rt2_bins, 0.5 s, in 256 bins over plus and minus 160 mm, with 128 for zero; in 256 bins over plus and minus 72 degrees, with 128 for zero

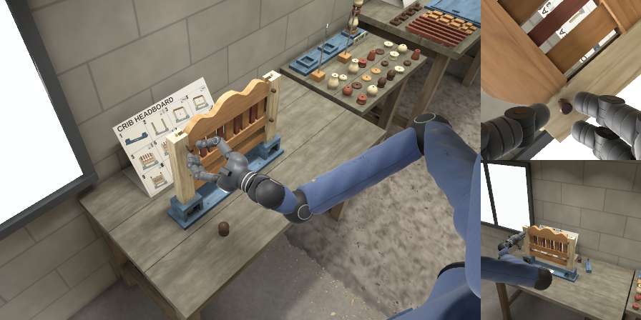R 820 -74 1058, 96 25 -9, -24 67 -70, 21, tips 0 -22 176, 15 21 178, -15 21 178. Base. Camera 105 282 1889, 55 -39 -74, -57 -82 1

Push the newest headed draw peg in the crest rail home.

0 132 143 112 128 128 128 221 128 128 128 128 128 128 128 128 128 128 128 128
